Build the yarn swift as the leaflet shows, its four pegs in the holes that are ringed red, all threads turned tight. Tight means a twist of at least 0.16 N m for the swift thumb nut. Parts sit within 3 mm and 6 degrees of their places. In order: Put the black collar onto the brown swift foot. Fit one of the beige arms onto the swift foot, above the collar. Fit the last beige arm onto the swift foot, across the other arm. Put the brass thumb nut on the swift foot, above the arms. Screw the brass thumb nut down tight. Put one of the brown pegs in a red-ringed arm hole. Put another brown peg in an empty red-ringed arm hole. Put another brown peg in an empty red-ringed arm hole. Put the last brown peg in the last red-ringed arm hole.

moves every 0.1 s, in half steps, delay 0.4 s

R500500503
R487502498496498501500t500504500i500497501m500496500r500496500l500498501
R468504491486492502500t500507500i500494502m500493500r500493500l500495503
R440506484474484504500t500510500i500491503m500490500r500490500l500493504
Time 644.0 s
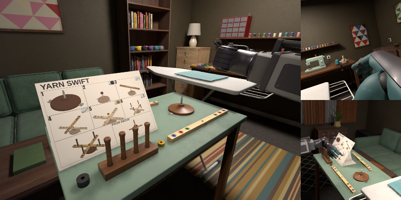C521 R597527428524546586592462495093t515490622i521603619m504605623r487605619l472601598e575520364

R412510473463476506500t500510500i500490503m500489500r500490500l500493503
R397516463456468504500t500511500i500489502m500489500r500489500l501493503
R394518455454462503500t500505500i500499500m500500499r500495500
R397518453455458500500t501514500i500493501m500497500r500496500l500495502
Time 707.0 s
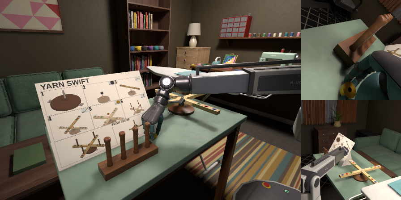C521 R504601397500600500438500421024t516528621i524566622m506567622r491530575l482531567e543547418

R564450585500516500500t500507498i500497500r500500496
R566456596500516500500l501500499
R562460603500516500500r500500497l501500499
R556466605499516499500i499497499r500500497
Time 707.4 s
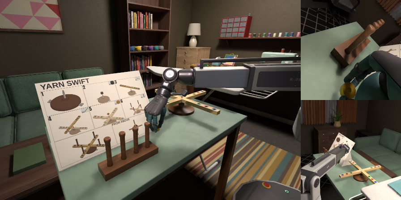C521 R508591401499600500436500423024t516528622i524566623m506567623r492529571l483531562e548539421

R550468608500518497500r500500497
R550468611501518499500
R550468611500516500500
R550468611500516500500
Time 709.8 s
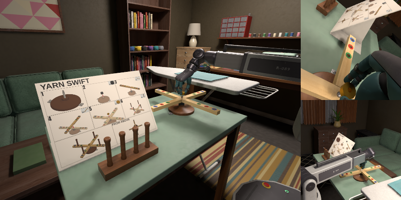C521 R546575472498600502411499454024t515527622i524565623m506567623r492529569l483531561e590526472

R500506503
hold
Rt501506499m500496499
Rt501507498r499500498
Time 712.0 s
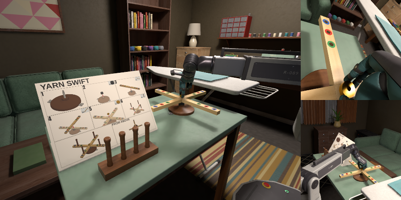C521 R546579472501600500518500598022t516528622i524566623m506564622r492529565l483531557e569529436

R503500503499520499500
R504500502
hold
Rt502509498i500497500r500500499l501500500
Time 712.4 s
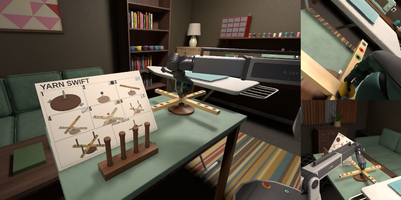C521 R546579472501600499580500560022t514527622i523565623m506564622r492529564l483531557e550529445

Rt501503499i500499500m500499500l501500500
Rt499500500i500501500m500501500r499500500l500500501
Rt500499500r499500500l500500501
R501502501i500501500m500502500r499500500
Rt500500499i500502500m500502500r500500499l501500500
Rt500498500i500503500m500503500
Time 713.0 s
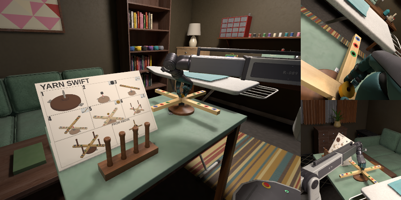C521 R546579472501600499585500553023t514527622i524565623m507564622r492529564l483531557e548529446

Rt501495500i500506500m500507500r500500503l501500503
Ri500506500r500501507l501499506
Rt501498500m500505501r500501506l500501507
R500500503500496500500l500501505
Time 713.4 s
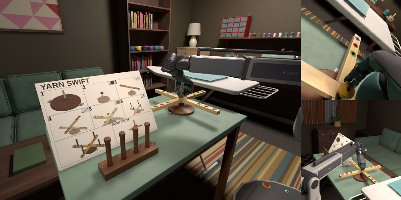C521 R547580472501600499585499553026t513525622i523566623m507566622r492529565l482531557e548529447

R500500503500476500500i500501500r500501503l499502506
R500500503500450500500i500501500r499501503l500501506
R500500503500420500500m499501500r499501503l500501506
R500500503501400501500r499501503
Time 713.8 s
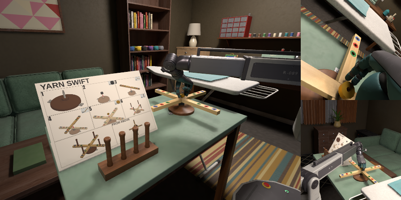C521 R547580472502600499585499553037t514521622i524573623m507572622r492529570l483530562e548529447

R501498501500390503500r500501503
R500498500500388503500
R499498501500388503500
R499500501500388503500
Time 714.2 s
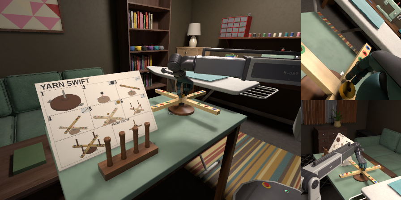C521 R546580472502600499562499579038t514521622i524574623m507574623r491531575l482531568e555529441

R501500501501388504500
R503498500500388503500
R501498501500388503500
R501498501498388504500
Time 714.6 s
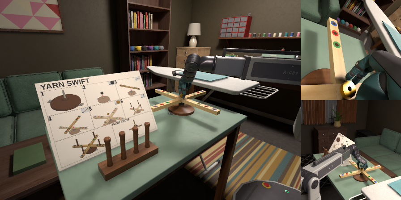C521 R546580472502600500485501599038t514521622i524574623m506574623r491532578l481532570e576529437

R501498504497388503500
R501496504497390503500
R501496504497398503500
R501498504497414503500
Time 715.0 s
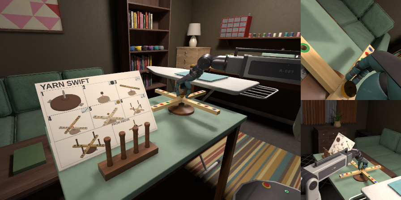C521 R546580471502600501418501557038t514521622i524574623m506574623r491532578l482532570e592529447

R501498504499448501500
hold
R501500501497496500500
hold
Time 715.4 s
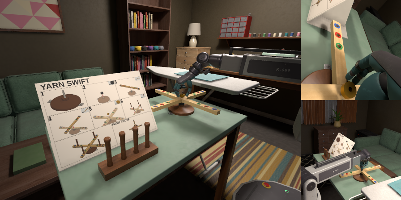C521 R546579471501600501402501482038t514521622i524574623m506574623r491532578l482532570e593529465

hold
Rt501501500m500498500
Rt501505500i500496500m500495500
Rt500508500i500492500m500492500
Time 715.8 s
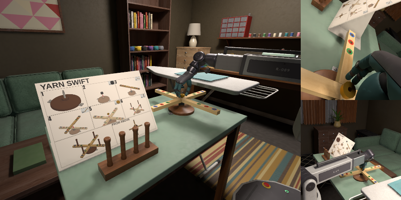C521 R546579472500600501408500460038t514521622i524574623m506574623r491532578l482532570e590529471

Rt500511500i500490500m500490500
Rm500495500
Rt500498500m501500500
Rt501505498i500498499m500496498r500499499l501500500
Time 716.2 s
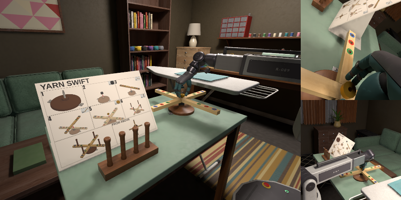C521 R546579472500600500408500460033t515524622i524572623m506571623r491532578l482532570e590529471

Rt501513496i499495499m500492497r500499496l501500497
R501500501500504500500t502519493i499492498m499489496l502499496
R501500501500526500500r500499496
R501500501500552500500i499492498m500489496r500499496l502500496
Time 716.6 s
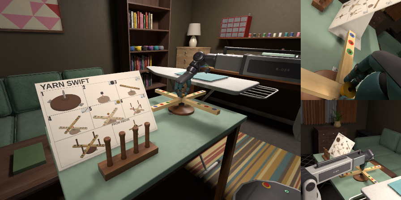C521 R546579472500600500408500460024t515527622i524565623m506567623r491532578l482532570e590529471

R500500500500580500500t501517494r500499496l502500496
R500500500499602499500r500499496l501499496
R501500501500612500500r500499496l501499496
R501502501501612499500
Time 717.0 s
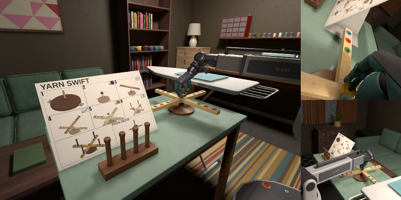C521 R546579472500600500404500472021t516530621i524565623m506566623r492530574l483531566e591529469

R500502500501614499500r500499496l501500497
R500500500501614499500
R501500501501612499500t503516495i498491498m499488496r500499496l500501498
R500500503501614499500
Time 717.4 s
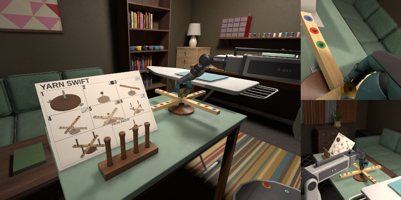C521 R546579471500600499410501543021t515530621i524565623m507567623r492529570l483530561e595529453

R500500503501614499500
R501500501500614497500r500501497l500500499
R501500501499614499500
R501500501499612499500
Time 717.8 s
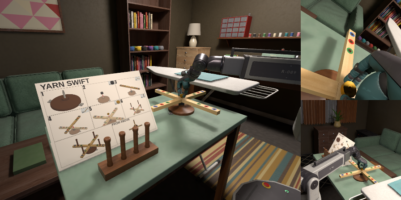C521 R546579471500600499470501595021t515530621i524565623m507567623r492528566l483530558e584529438

R500500500497600497500
R499500501497584497500
R500500500499552499500
R500500500
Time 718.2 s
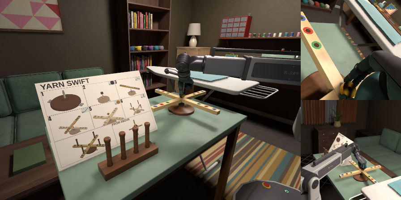C521 R545579472499600500542500591021t516530622i524565623m506566623r492528564l483531557e562529438

hold
Rt500516494
Rt500512496i499493499m500492497
Rt500504499i500498500m500497499
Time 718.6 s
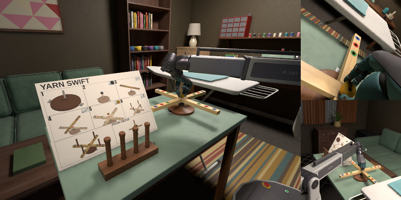C521 R545579472500600501586500550021t517530622i524565623m506566623r492529564l483531556e548529446

Rt500499500i500501500m500501500r500500501
Rr500500501
Rt500499500r500500499
Rt500499500i500501500m500501500r500500499
Rt500497500i500503500m500503500
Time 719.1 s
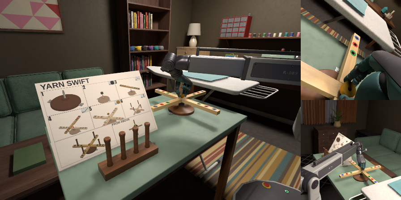C521 R545579472500600500586500550023t517529622i524566623m507567623r492529564l483531556e547529447

Rt499493500i499507500m500507500r500500503l500500503
Rt499494500m500506499r500499505l500500508
Rt499496500m500503500r499501509l500500506
Ri500501500l500501509
hold
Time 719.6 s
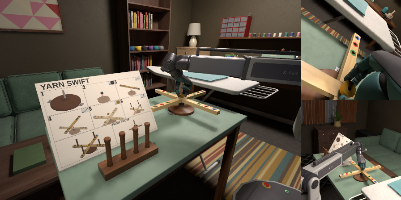C521 R545579472500600500586500551027t517527622i524569623m507569623r493529564l483531556e547529446

R501500501500496500500r500501503l500501505
R501500501500476500500t499500500r500501503l500502504
R501500501500450500500m500500499l500501502
R501500501500420500500r500501502l500501502
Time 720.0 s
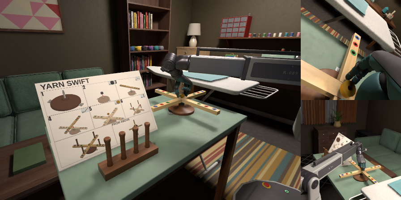C521 R545579472500600500586500551038t516521622i523574623m507575623r492529573l483530564e547529446

R501500501500398500500
R504500502501390501500
R503500500501388501500l500500501
R503498500501386501500
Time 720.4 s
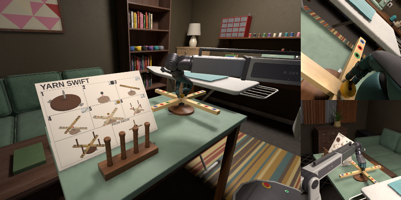C521 R545580472500600500576500565038t515521622i523574623m507574623r492531577l482532569e551529443

R503498503500386503500
R503500503500388503500
R503500503500388503500
R503498503500388503500
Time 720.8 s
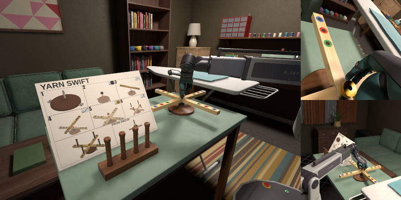C521 R545580471501600499509500600038t515521622i523574623m507574622r492531578l482532570e570529436

R502498506500386503500
R502498506500388503500
R501498504498388504500
R500498506497398503500
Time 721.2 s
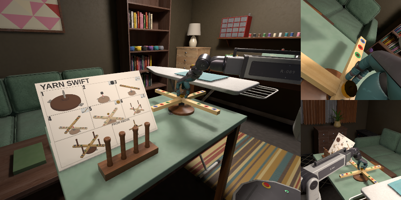C521 R546580471502600500432501574038t515521622i523574623m507574622r492531579l482532570e589529443

R500498506499414501500
R501498504499448501500
R500498503497480500500
hold
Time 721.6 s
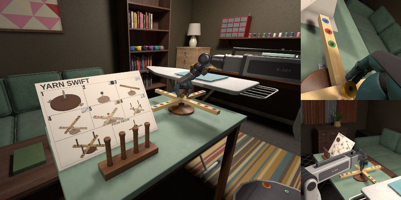C521 R546580471501600501400501501038t515521622i523574623m507574622r492531579l482532570e594529460

hold
Rt500502500i500496500m500499500
Rt500505500i500493500m500496500
Rt500508500i500493500m500492500
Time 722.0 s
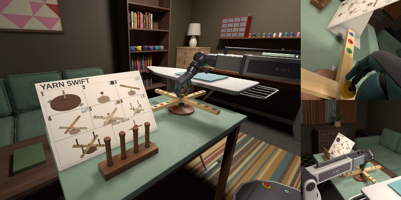C521 R546579472500600501408500461038t515521622i523574623m507574622r492531579l482532570e590529471

R501500501t500510500i500493499m500490500
Rt500504500i500493499m500494500
Rt500500499i500498500m500501500
Rt501507497i499496499m499497498r500500498l501500499
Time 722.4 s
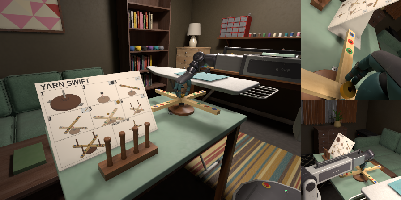C521 R546579472500600500408500461034t515523622i523571623m507573622r492531579l482532570e590529471

Rt502514495i499493498m499494497r500499496l501499496
R501500501500504500500t502515495i499492498m500493497l502499496
R501500501500526500500t501511497i499494499m500495499r500499496l502499496
R501500501500552500500r500499496l502499496
R501500501500580500500r500499496l501499496
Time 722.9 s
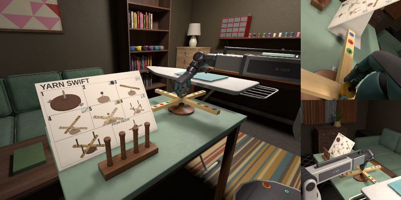C521 R546579472500600500408500461024t515528622i524566623m506568623r492531578l482532570e590529471

R501502501500600500500t502512496i499492498m500493497r500499496l501499496
R501502501500610500500t502513496i499491498m500492497r500499496l500500497
R500502500500612500500t502515495i499490498m500491497r500499496l500500497
R500502500500612500500r500499496
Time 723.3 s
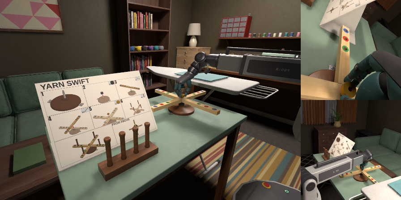C521 R546579472501600500402501479022t515529621i524565623m506567623r492530574l484531565e593529466

R501502501501614499500r500499496l500501498
R500502503501614499500r500500496
R500502503501612499500
R501500501501614499500
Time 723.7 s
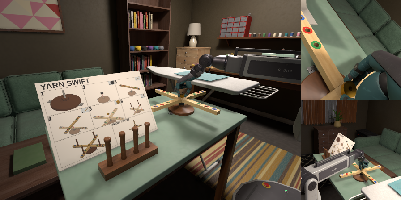C521 R546579471501600499410501544021t515530621i524565623m507567622r492529570l484530560e593529449

R501500501500614497500r500500497l500500499
R500502503499612496500
R500500503499610499500
R501500501499600499500
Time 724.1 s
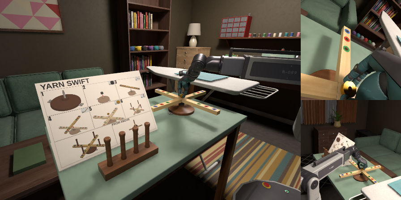C521 R546579472499600499480501598021t515530621i524565623m507567622r492528566l483531557e579529437

R501500501499584499500
R501500501499550499500
R500500500499518499500
hold
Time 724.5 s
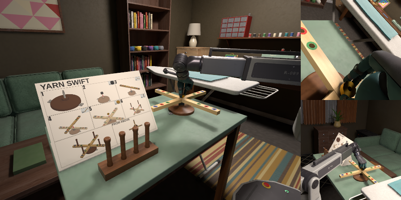C521 R545579472499600501559500581021t516530621i525565623m507567622r492528564l483531556e557529439

hold
Rt501508498i499495499m499496499
Rt500499500i500501500m500499500r500500501
Rm500501500r500500501
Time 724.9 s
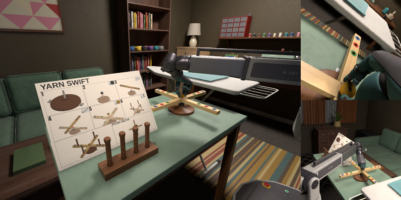C521 R546580472500600501586500551021t516530621i524565623m507567622r492528564l483531556e548529446

Rr500500499
Rt500499500i500501500m500501500r500500499
Rm500501500
Rt500495500i500505500m500505500r500500501l500500501
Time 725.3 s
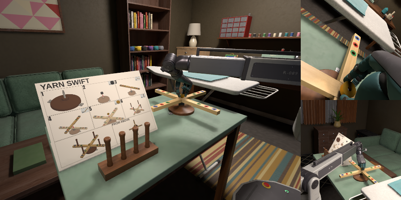C521 R546579472500600501586499551023t516528622i525566623m507568623r492528564l483531556e547529446

Rt499494500i499509499m500506500r499501505l500501505
Ri499507499r499501506l500500505
Ri499503500m500501500r499503507l500501509
Rr500502507l500500505
Ri500499500r500502507l500501507
R501500501500488500500i500499500l500501506
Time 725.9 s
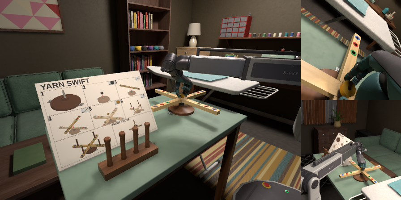C521 R545580472500600500586500552033t516524622i525572623m507573623r492528566l483531558e548529446

R501500501500464500500
R501500501500434500500
R501500501499408501500
R503500503499394501500
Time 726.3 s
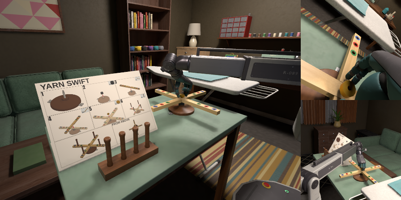C521 R545580472500600500586500552038t515522621i524575623m507574623r492531574l483531565e548529446

R504500502501390501500
R503500500501388501500
R503500500501388501500
R503500503500388503500
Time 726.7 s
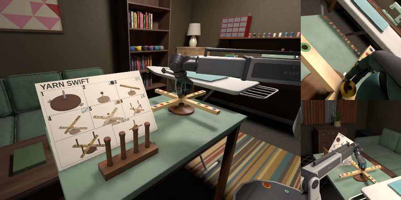C521 R545580472500600499555500583037t515522622i524574623m507574623r492532578l482532570e557529439

R503498503500388503500
R503498503500388503500
R503498503500388503500
R502498506498388504500
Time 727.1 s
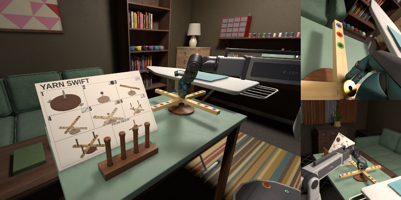C521 R546580471501600499477501597037t515522622i524574623m507574623r492532578l482532570e579529437

R501498507498388504500
R500498506497394503500
R500498506499404501500
R501498504499430501500
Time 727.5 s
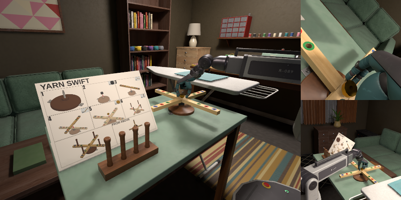C521 R546580471502600500414502550037t515522622i524574623m507574623r492532578l482532570e593529448

R501498504497466503500
R500500503
hold
hold
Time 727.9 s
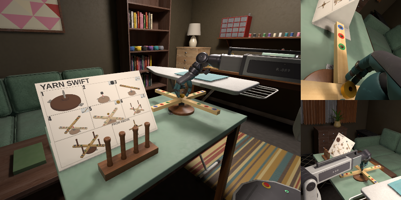C521 R546580471501600501401501485037t515522622i524574623m507574623r492532578l482532570e592529466

Rt500502500i500496500m499496500
Rt500506500i500493500m499493500
Rt500509500i500490500m500490500
Rt500510501i500495500m500495500
